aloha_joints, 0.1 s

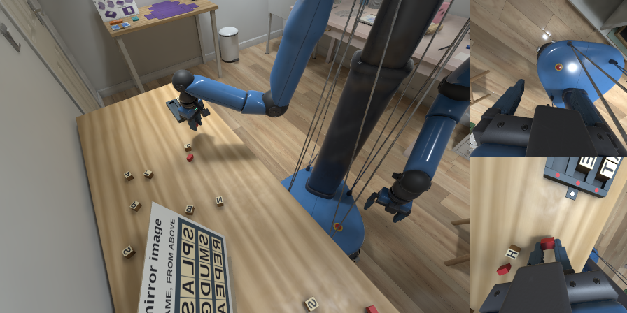R joints 68 5 107 -8 -109 23, 196 -583 843, -10 -9 -99, -99 7 10, 25. L joints -5 -40 100 0 -60 0, 134 211 625, 0 0 -100, -8 -100 0, 94. Torso joints 676. Base. Camera 703 -89 1448, -54 -33 -77, -46 88 -6
[-0.087, -0.694, 1.746, 0.000, -1.055, 0.004, 1.00, 1.190, 0.080, 1.868, -0.136, -1.904, 0.394, 0.26, 0.676, 0.000, 0.000, 0.000]

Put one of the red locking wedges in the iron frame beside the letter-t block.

[-0.088, -0.694, 1.746, -0.001, -1.055, 0.006, 1.00, 1.348, 0.151, 1.777, -0.053, -1.867, 0.462, 0.16, 0.676, 0.000, 0.000, 0.000]
